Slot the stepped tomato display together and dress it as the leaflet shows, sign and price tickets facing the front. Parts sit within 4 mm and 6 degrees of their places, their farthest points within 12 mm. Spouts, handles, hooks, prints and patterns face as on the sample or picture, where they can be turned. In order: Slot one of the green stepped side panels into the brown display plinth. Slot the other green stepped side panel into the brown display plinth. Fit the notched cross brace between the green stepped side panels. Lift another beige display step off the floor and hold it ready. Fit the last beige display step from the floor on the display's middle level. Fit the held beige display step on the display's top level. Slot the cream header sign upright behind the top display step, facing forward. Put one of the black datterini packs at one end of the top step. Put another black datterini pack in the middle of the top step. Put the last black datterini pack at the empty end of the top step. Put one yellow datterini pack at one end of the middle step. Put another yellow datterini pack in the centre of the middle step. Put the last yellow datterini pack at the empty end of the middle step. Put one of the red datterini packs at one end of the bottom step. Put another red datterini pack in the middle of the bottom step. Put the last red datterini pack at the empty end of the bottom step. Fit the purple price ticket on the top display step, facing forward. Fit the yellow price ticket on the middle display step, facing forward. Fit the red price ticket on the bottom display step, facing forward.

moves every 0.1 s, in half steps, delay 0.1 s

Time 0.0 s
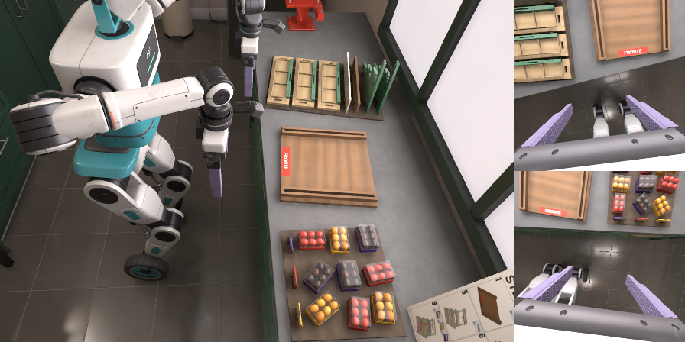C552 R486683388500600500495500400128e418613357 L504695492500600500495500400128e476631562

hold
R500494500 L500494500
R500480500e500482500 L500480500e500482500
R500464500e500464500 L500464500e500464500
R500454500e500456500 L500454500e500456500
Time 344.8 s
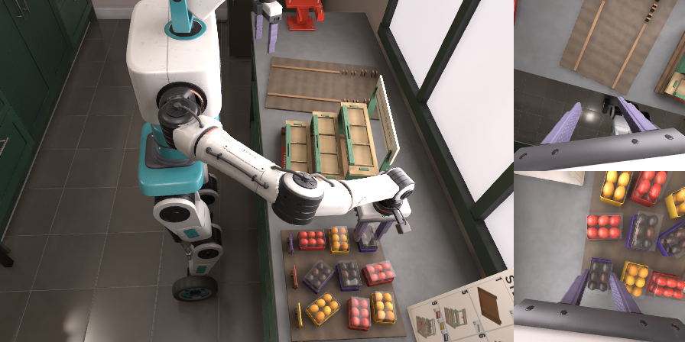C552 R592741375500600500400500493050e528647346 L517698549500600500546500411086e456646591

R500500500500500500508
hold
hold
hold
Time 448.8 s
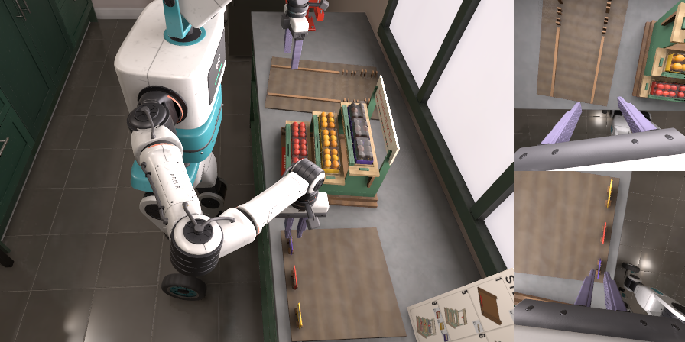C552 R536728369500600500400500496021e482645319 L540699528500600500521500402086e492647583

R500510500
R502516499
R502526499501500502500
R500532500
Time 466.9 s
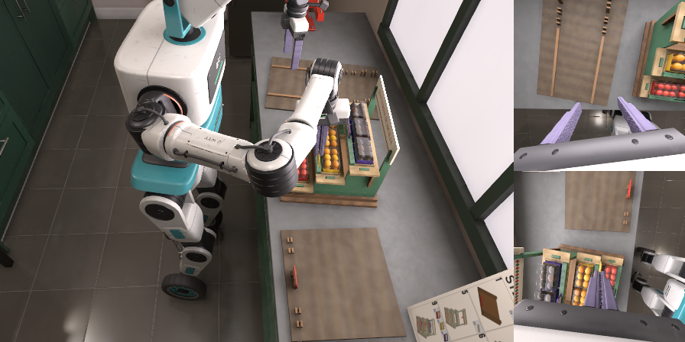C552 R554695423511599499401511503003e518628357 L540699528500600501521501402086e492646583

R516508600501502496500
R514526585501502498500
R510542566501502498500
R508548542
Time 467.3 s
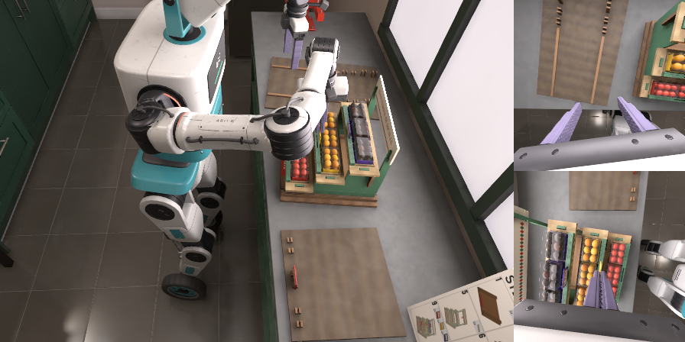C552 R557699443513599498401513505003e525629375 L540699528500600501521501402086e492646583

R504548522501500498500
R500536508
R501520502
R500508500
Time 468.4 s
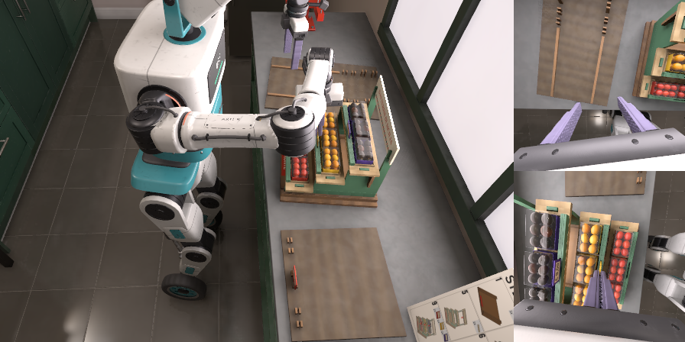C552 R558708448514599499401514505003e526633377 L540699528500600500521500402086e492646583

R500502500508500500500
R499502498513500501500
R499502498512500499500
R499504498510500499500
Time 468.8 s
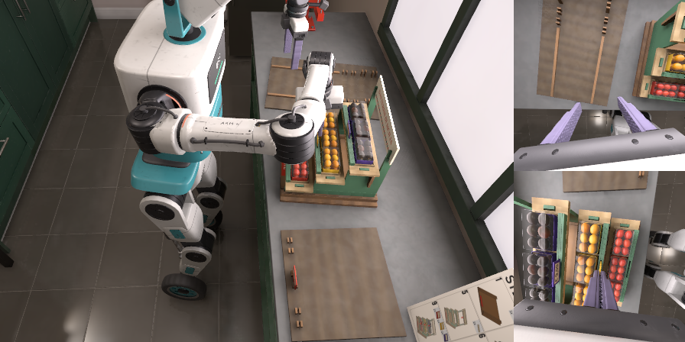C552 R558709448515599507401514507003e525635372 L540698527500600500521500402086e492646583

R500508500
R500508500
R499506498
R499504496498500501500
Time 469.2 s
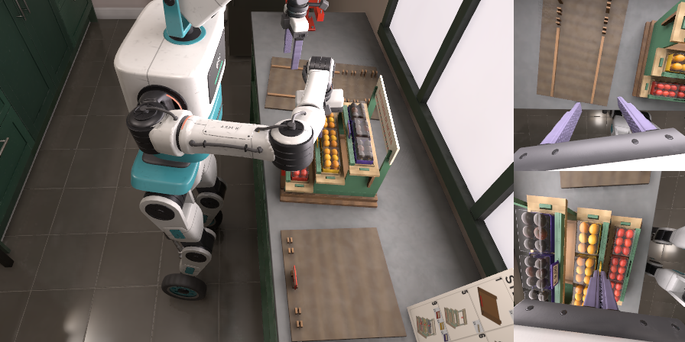C552 R558710447514599509401514507003e525636370 L540699528500600500521500402086e492646583

R501504498496500499500
R500504500490500501500
R501506502486500502500
R501508504489500505500
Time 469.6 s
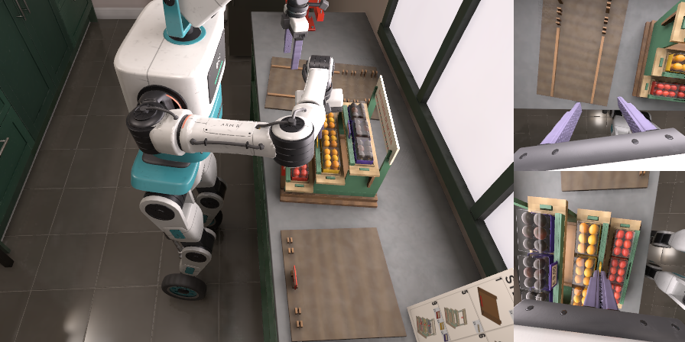C552 R558711447514599502401514506003e526635375 L540699528500600500521500402086e492646583

R501510504494500508500
R501510502498500507500
R500508500500500506500
R500504500
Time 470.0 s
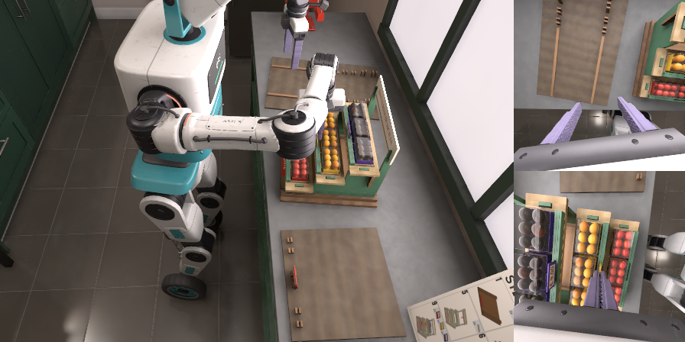C552 R558713448508600499401508506003e527637378 L540699527500600500521500402086e492646583

hold
hold
R501502502500500500510
R501502502500500500506
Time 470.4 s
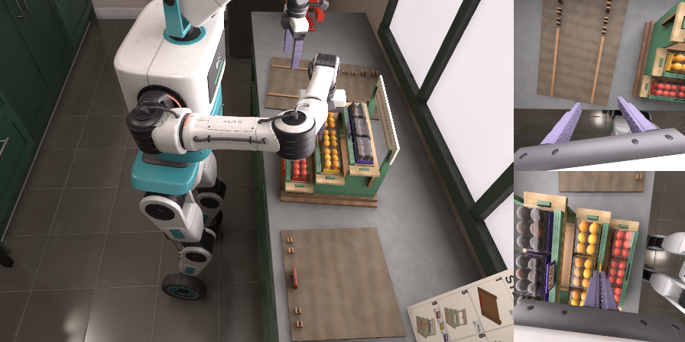C552 R558713448508600499400508505003e527637378 L540698527500600500521500402086e492646583

hold
hold
R500500500
hold
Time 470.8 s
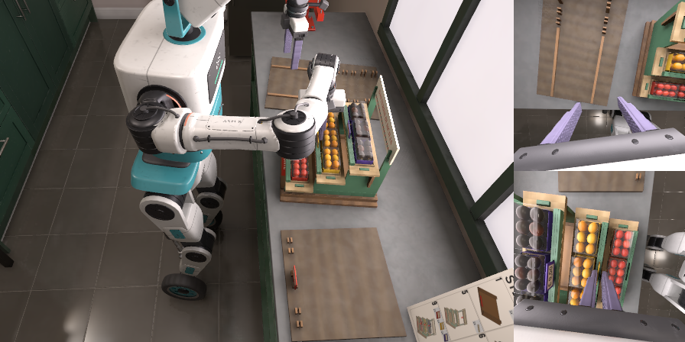C552 R558713448508600499400508505007e527637378 L540698528500600500521500402086e492646583

hold
R500500500
hold
hold
R500486500
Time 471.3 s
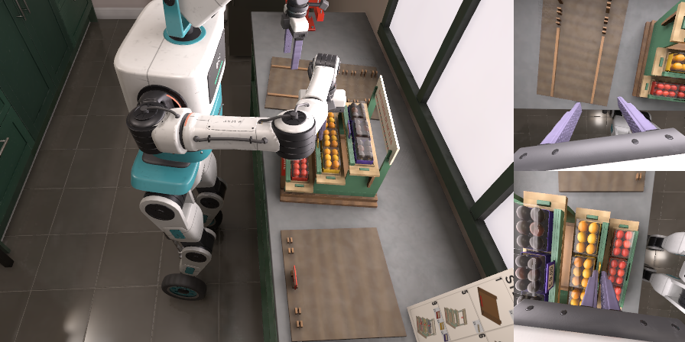C552 R558713448508600499400508505007e527637378 L540699528500600500521500402086e492646583

R499472498
R499454490
R495446476
R491452453501498502500
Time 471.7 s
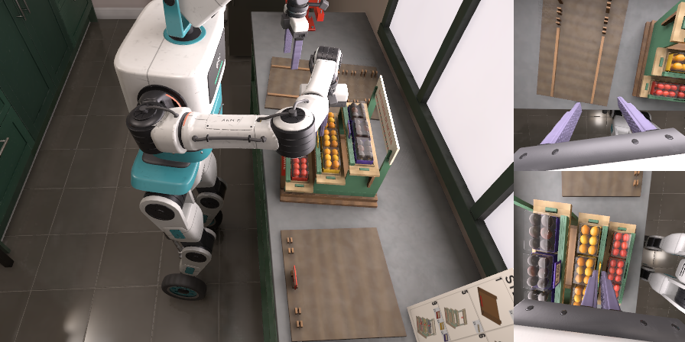C552 R558704445508600499400508506007e526633376 L540699528500600500521500402086e492646583

R484468428
R482484407499498502500
R479498396499496502513
R478510394499496504500e456504409
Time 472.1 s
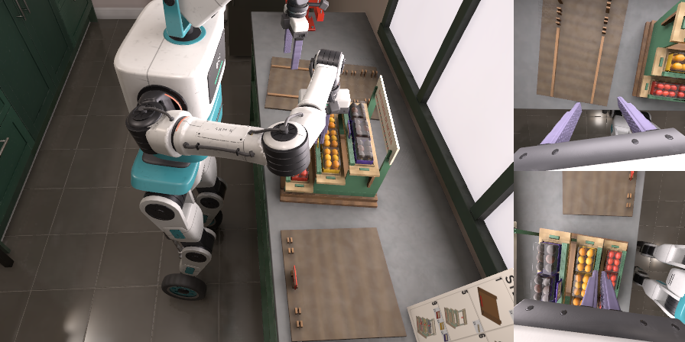C552 R554700426507600500400507503007e519631357 L540699528500600500521500402086e492646583

R478516394499496504500e451508414
R479522396499496502500e445516416
R479530396499496502500e443520425
R480536398499496504500
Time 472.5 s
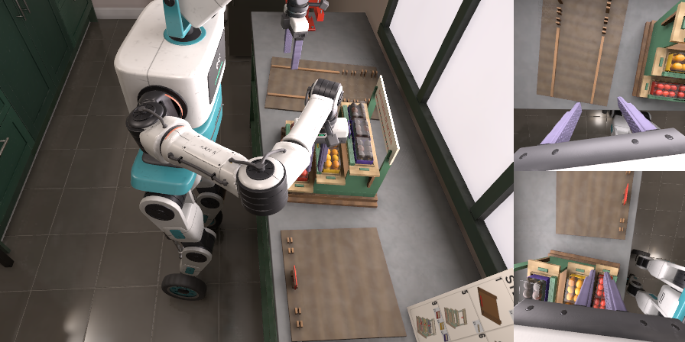C552 R549705403505600500400505500020e507634338 L540699528500600500521500402086e492646583

R480540398
R480540400499498502500
R480538400499496502500
R480540398499496502500
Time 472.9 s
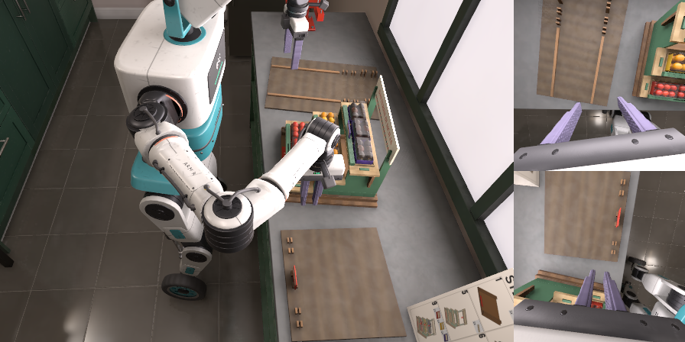C552 R545713380503600500400503497020e492641325 L540698528500600500521500402086e492646583

R480540398499496502500
R480538400499496502500e433514467
R481538402499498502500e439508476
R481536410499498502500
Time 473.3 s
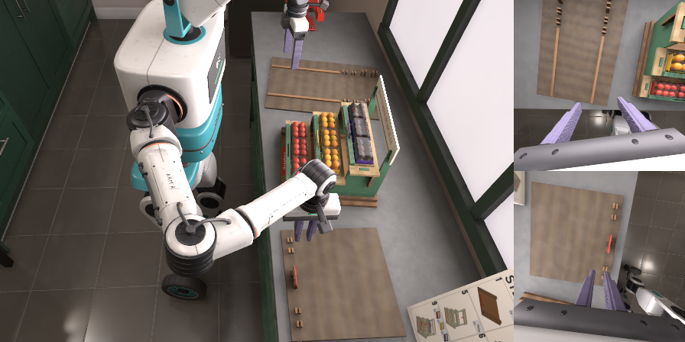C552 R540722357501600500400501495020e477644317 L540699527500600500521500402086e492646583

R484530421499498502500
R490520443
R495514466500498500500
R498506484
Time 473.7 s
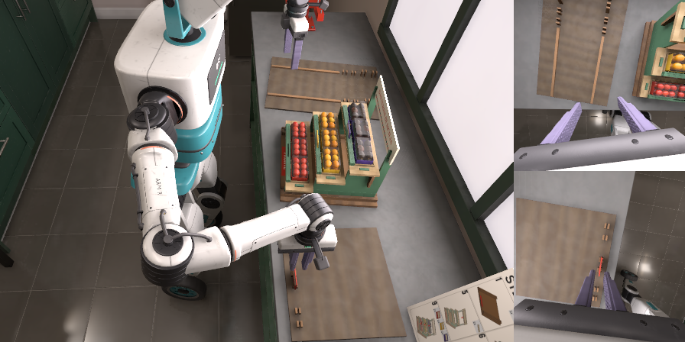C552 R537727344500600501400500493020e469647315 L540698527500600500521500402086e492647583

hold
hold
hold
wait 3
R500508500
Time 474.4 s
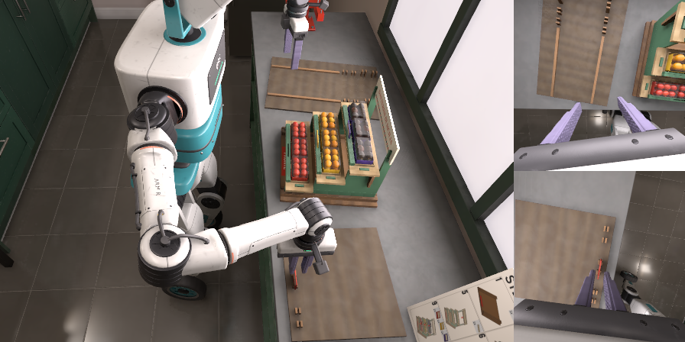C552 R537728344500600500400500493020e469647315 L540699528500600500521500402086e492647583

R500518500
R500530500500502500500
R501538502
R501538502
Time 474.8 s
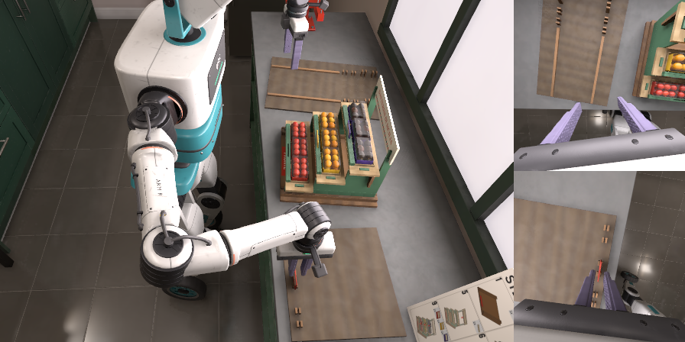C552 R537734344500600500400500494020e470648315 L540698527500600500521500402086e492647583

R500532500
R499520498
R500510500
R500504500
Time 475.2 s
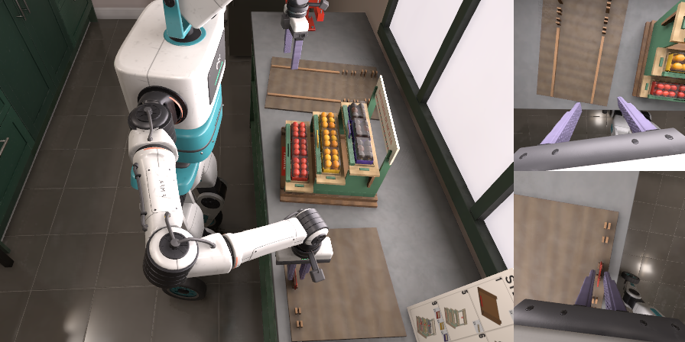C552 R537739344500600500400501494020e471649315 L540698527500600500521500402086e492647583

hold
R500500500500500500497
hold
hold
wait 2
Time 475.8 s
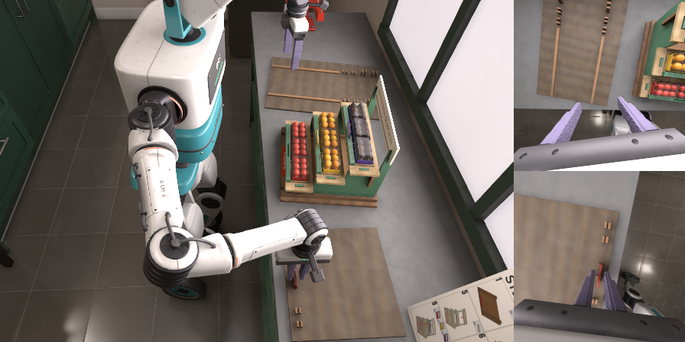C552 R537739344501600500400501494017e471649315 L540699528500600500521500402086e492647583

R500500500500500500497
hold
R500500500500500500497
hold
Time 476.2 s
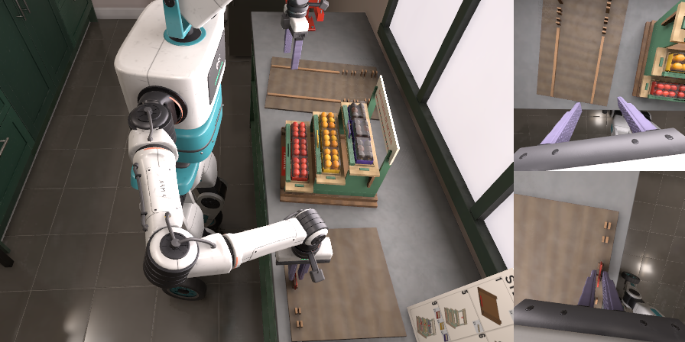C552 R537739344501600500400501494011e471649315 L540699528500600500521500402086e492647583

R500500500500500500497
hold
R500500500500500500497
hold
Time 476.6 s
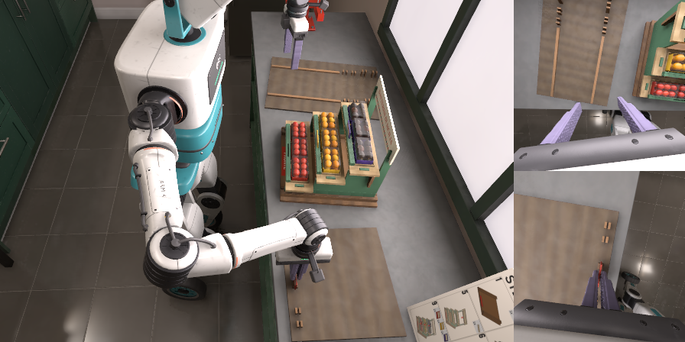C552 R537739344500600500400501494002e471649315 L540699528500600500521500402086e492647583

hold
hold
hold
R500494500
R500484500
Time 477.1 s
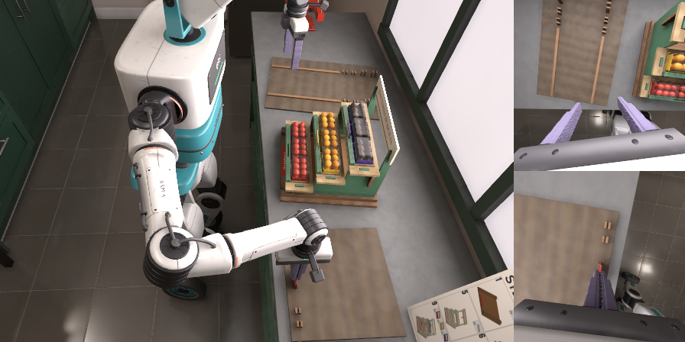C552 R537738344500600500400501494003e471649315 L540699528500600500521500402086e492647583

R500468506
R500454515
R499448534500502500500
R499448556499502498500
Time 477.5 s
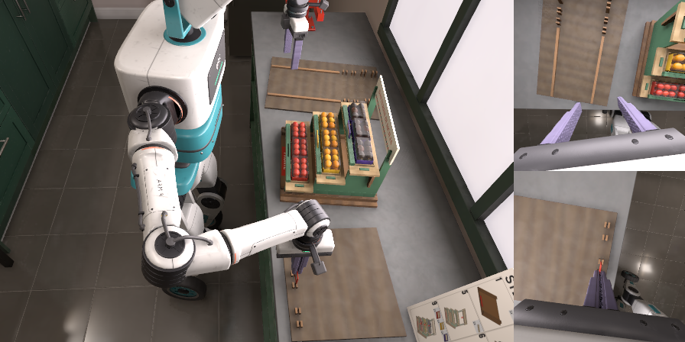C552 R537729348501600500400501494003e470647315 L540698527500600500521500402086e492647583

R499454577499502498500e527478509
R501462591501502498500e541480513
R499468598501504498500e549486517
R497472601501504496500e554486522
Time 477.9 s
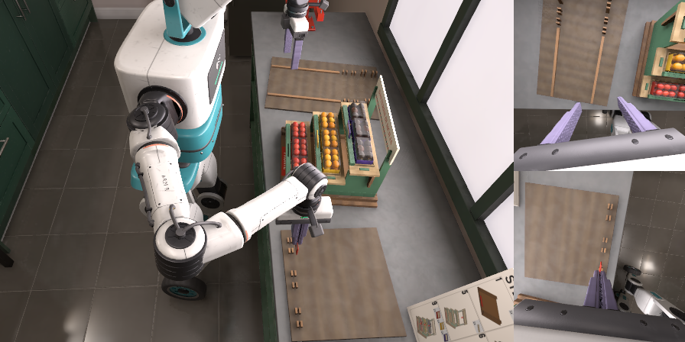C552 R537720367503600500400503496003e479644318 L540698528500600500521500402086e492646583

R499470600501502496500
R499470600501502498500
R499472600501504498500
R499472600501504496500
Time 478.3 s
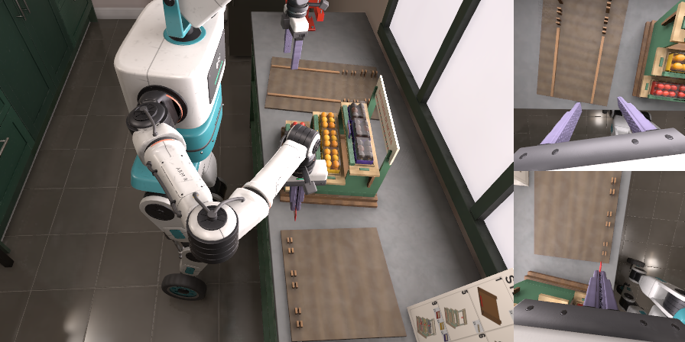C552 R537714389506600500400506499003e493640326 L540699528500600501521501402086e492646583

R500472602e570474557
R500476602501502498500e568470564
R500484602501504496500
R498488604501504496500
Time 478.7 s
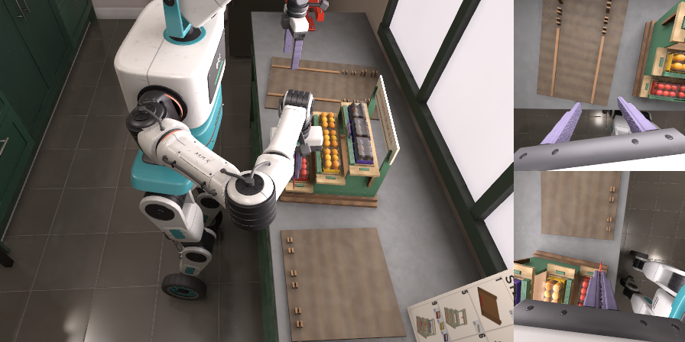C552 R537709412509600499400509501003e509634341 L540698528500600501521501402086e492646583

R498492604503504495500
R498498602
R499506600501502496500
R499514594501502496500
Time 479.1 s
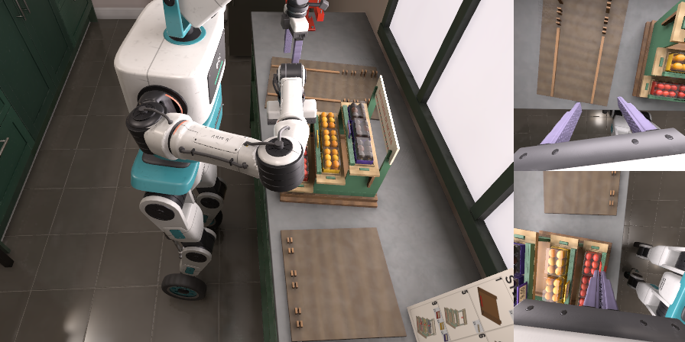C552 R536708435512599499401512504003e521633361 L540698527500600501521501402086e492646583

R500530575501502498500
R499544556501502498500
R500548535
R500544516
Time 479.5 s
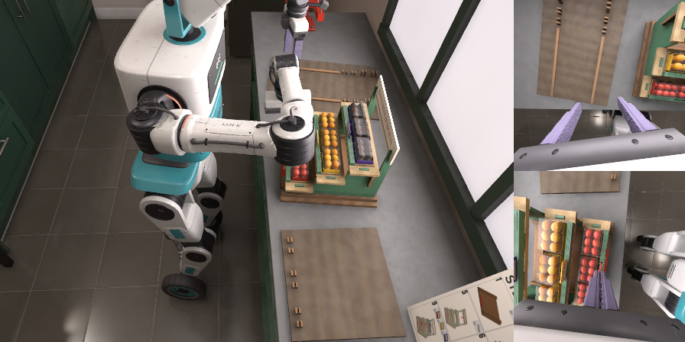C552 R536717448514599499401514505003e526637375 L540699528500600501521500402086e492646583

R502530506502500499500
R500516500
hold
hold
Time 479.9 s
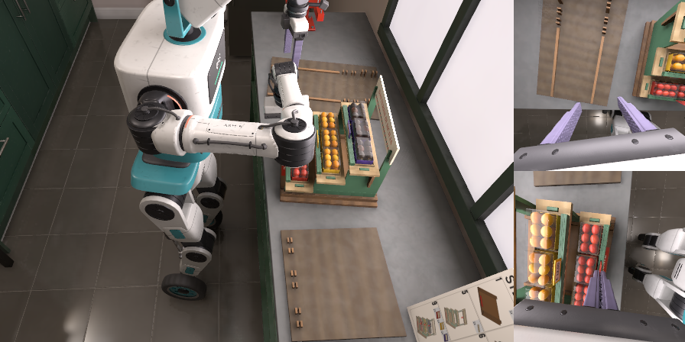C552 R536721449514599499401514505003e527640376 L540698528500600500521500402086e492646583

R500500500
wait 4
R500500500498500499500
R501502502494500500500
R501502502488502501500
R502504501486502502500
